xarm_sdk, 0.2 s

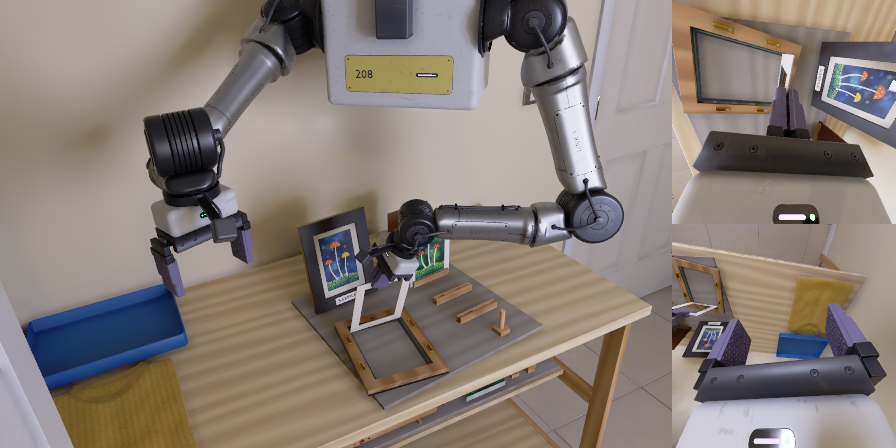R 590 -124 480, 2 3 -100, 90 -44 1, 94. L 165 -24 193, 0 -47 -88, -69 -64 34, 1. Base. Camera 1076 270 854, -81 -34 -47, -36 93 -7
right.set_servo_cartesian([589.9, -124.1, 479.7, 179.6, -2.0, 64.2])
right.set_gripper_position(850)
left.set_servo_cartesian([165.4, -23.7, 193.4, 159.0, -19.1, -40.3])
left.set_gripper_position(11)
base.move(0.0, 0.0, 0.0)

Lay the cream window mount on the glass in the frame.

right.set_servo_cartesian([590.0, -124.3, 479.7, 179.6, -2.0, 64.2])
left.set_servo_cartesian([161.3, -32.1, 192.4, 159.0, -19.1, -44.3])
left.set_gripper_position(3)
base.move(-0.1, 0.2, 0.0)
